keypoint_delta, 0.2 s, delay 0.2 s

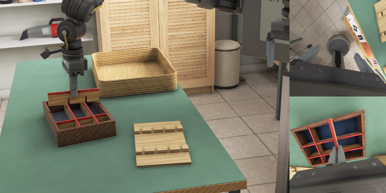R -257 566 1463, -6 100 -3, -35 0 94, 4. L 373 424 1226, 0 100 0, -77 0 63, 110. Base. Camera 1511, -2 37 93, 100 4 0

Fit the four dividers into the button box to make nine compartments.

R501514500498500505501500496 L500500500 B500500500
